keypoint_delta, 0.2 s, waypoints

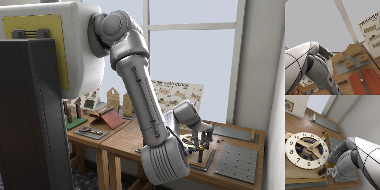R 253 512 887, 5 100 3, 83 -6 56, 16, tips 16 34 134, 26 65 135, 6 67 136, -11 43 69. L -285 237 1386, 0 100 0, -33 0 -94, 104, tips 9 10 133, 25 -112 135, 7 -113 135, -11 -113 131. Base. Camera 607, -1 29 96, 100 2 0

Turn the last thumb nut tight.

R501500500512499508485501490t503531487i497484494m500483492r500500497 L500500500500500500500500500 B500500500
